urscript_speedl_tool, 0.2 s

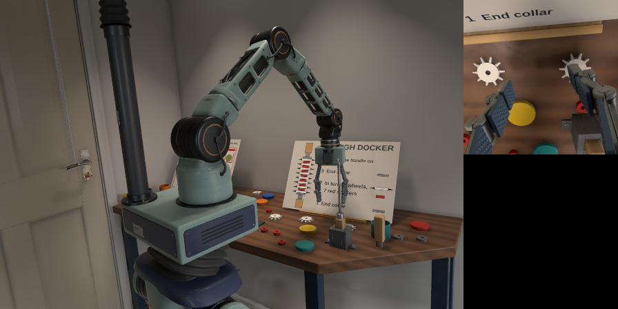R 325 371 1107, -2 100 -4, 89 0 -45, 72. Base. Camera 472, -1 17 99, 100 8 0

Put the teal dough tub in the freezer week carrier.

speedl(in_tool([-0.039, 0.240, 0.000, 0.00, 0.00, 0.00]), a=5)
rq_move(121)
set_base([0.000, 0.000, 0.00])
